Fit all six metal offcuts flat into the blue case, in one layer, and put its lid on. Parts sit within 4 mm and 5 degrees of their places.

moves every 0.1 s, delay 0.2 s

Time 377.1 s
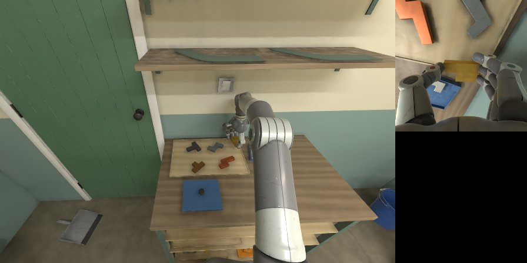C539 R565658430500600504476496597077t500450676i530532676m500550678r470550678e554567332

R563494490503514500500
R563499490503514500500
R561504490503514500500
R558509491503513499500
R547515492502510499500
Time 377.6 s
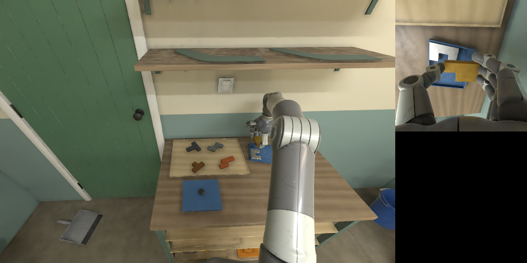C538 R599656425501600510502490600077t500450676i530531676m500550678r470550678e567564327

R534516494502507499500
R519514497502504499500
R508510499501502499500
R502505500
hold
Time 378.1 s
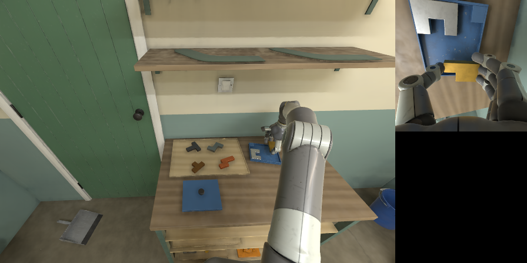C538 R618664422503599512517487598077t500450676i530531676m500550678r470550678e576568327

hold
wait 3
R500499499
R500501500499500500500
R499502500
R499503500
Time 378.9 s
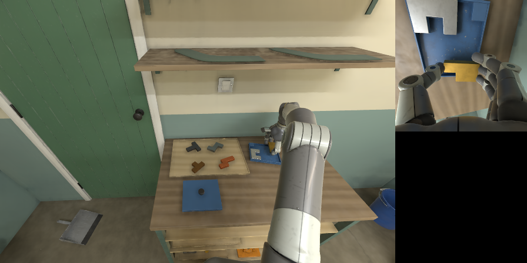C538 R619665422503599512517487598077t500450676i530531676m500550678r470550678e576569327

R500502500
R500502500
R500502500
R500502499
R501502499
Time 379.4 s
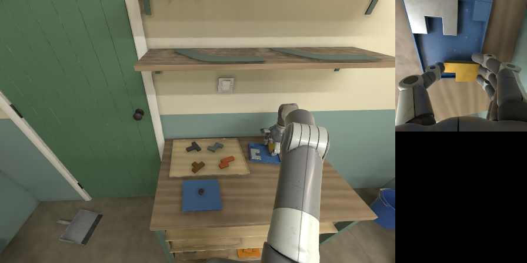C539 R619668422503599511517488598077t500450676i530531676m500550678r470550678e577570328

R501502500
R501501500
R502500501
R502499501500501500500
hold
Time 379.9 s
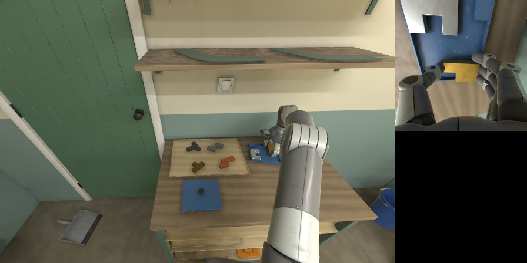C539 R619670422503599511517488598077t500450676i530531676m500550678r470550678e577571329

R500498500
hold
hold
R500499500t500515498m500489499r500490499
Rt500499500m500499500r500499500
R500499499500501500500t500498500i500502500m500501500r500501500
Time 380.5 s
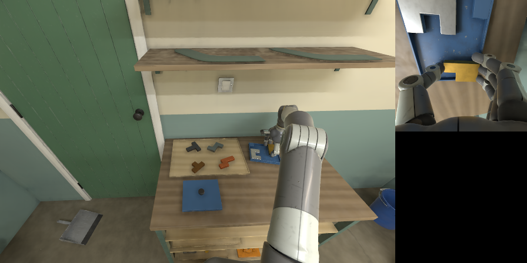C538 R619670423503599511518489598077t500450676i530531676m500550678r470550678e577572329

Rt500497500i500503500m500502500r500502500
Rt500497500i500505500m500504500r500505500
Rt500494500i500512501m500507500r500507500
Rt500495500i500519502m500504500r500503500
Ri500517502m500501500
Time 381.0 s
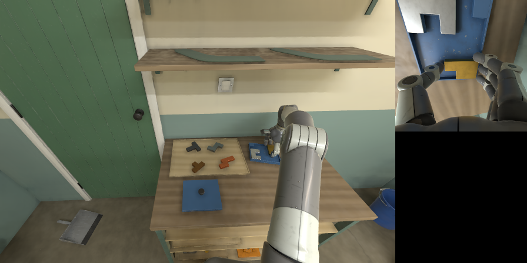C538 R619670423503599511518489598083t500447676i530535676m500553678r470553678e577572329

Rm500498500r500499500
Ri500505500
R500500500
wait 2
R500495500
R499489500
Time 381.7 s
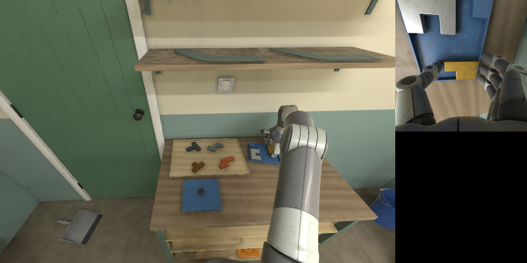C538 R619670423503599511518489598088t500443676i530554678m500555678r470555678e577572329

R495481499500502500500
R488477497499506500500t500505500i500495500m500496500r500496500
R473478493499514500500t500512500i500488500m500488500r500488500
R459482490499521500500t500512500
R450485487499525500500t500503500i500499500m500499500r500499500
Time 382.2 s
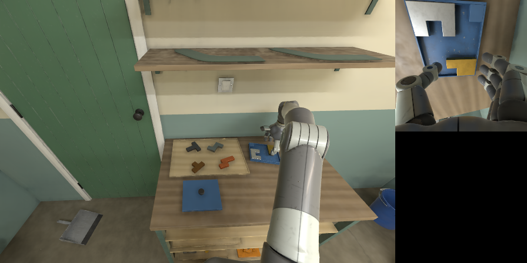C538 R617663422504599511523489597087t500444676i530554678m500554678r470555678e575568328

R446489486498528501500t500512499i500494500m500495499r500495499
R444492486498529502500t500503500i500499500m500498500r500498500
R443494486498529502500t500512498i500493499m500492499r500492499
R443495486498529501500t500499500i500499500m500498500r500498500
R444496486498529501500r500499500
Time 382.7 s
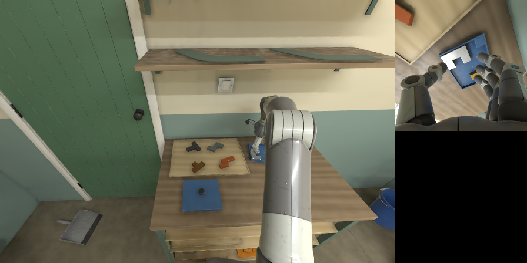C538 R590656415506600507565491575064t500457675i530543678m500544678r470544678e556554322

R444498486499530502500
R444499486499530502500
R444500485499529502500
R444500486499529502500
R444501485500529502500
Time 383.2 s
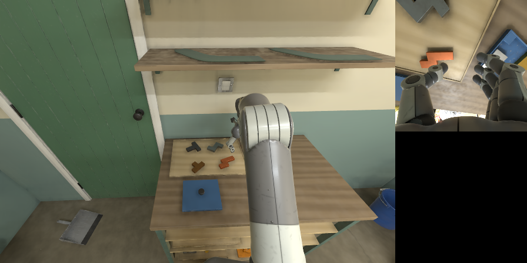C538 R559654407506600502596494528061t500457675i530542678m500541678r470542678e537548316

R444503485500529502500
R444504486500529502500
R445505486500529502500
R447507486500528501500
R450509486500526501500
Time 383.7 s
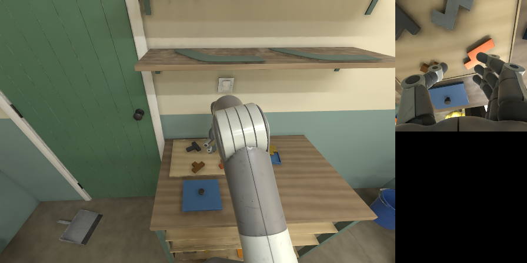C538 R528655399502600500596498473062t500457675i530542678m500541678r470542678e522545309

R458511489501522501500
R469511492501517501500
R481510495500510501500
R491509498500505501500
R497506499
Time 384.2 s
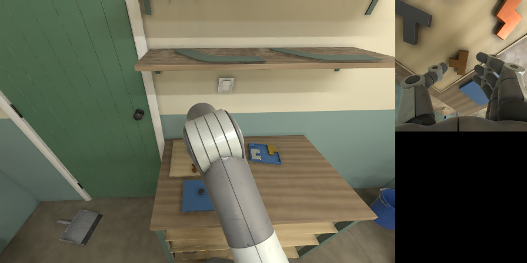C538 R504660392501600500574500433062t500457675i530542678m500541678r470542678e509547304

hold
hold
hold
R500505500
R500511500
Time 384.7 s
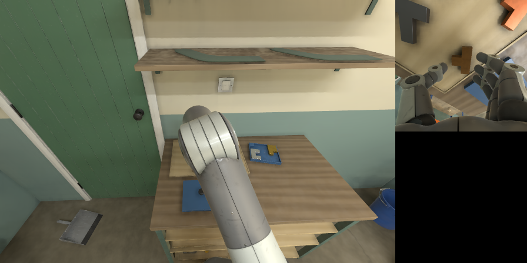C538 R501663392500600500571500430062t500457675i530542678m500541678r470542678e507548304

R500514500
R501514500
R501511500
R500508500
R498504501
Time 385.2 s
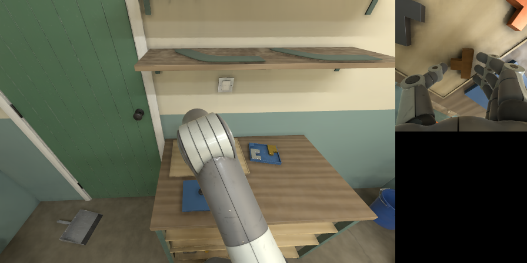C538 R501669392500600500571500430062t500457675i530542678m500541678r470542678e506550306

R496502503
R495500504
R496500504
R495500505
R496500504
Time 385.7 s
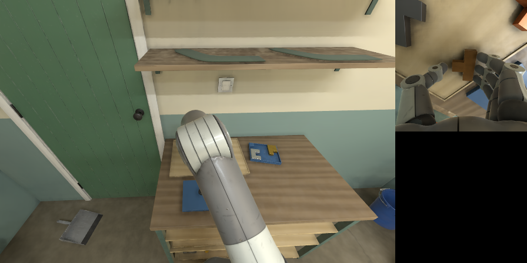C538 R499670393500600500571500430063t500457675i530542678m500542678r470542678e506552308

R498502502
R499504501
R499504501r500499500
R500503501
R500502500
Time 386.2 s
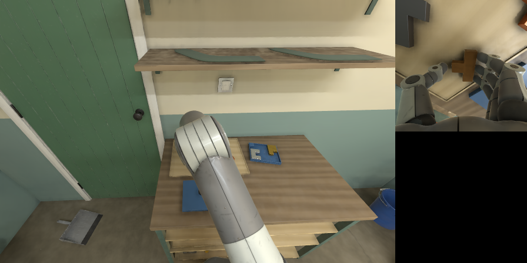C538 R498672394500600500571500430063t500457675i530542678m500542678r470543678e505553309

Rt500508500r500500501
Rt500511500m500500501r500500501
Rt500504500m500499500r500499500
Rt500503500i500496500m500496500r500496500
Rt500510497i500491499m500491499r500491499
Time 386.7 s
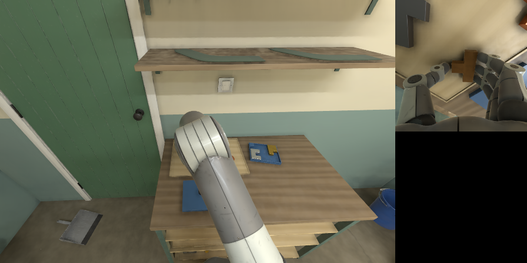C538 R498672395500600500571500430057t500463675i530542678m500543678r470543678e504553309

Rt500520494i500486498m500486498r500486498
Rt500521492i500486497m500486497r500486497
Rt500525492i500483497m500482497r500482497
Rt500524492
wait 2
R499496501
R500490501
R507479501501499500500
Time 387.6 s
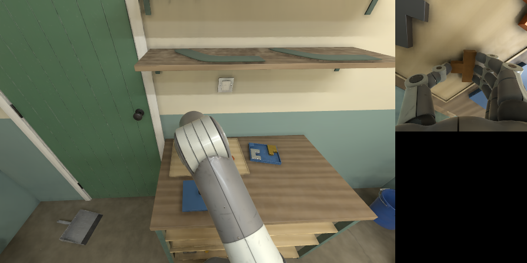C538 R498672394500600499571499430049t500466674i530538678m500538678r470539678e504554309

R517472501500498500500
R533472504499495500500
R549477507499493499500
R559483507499492498500
R561487507499492498500
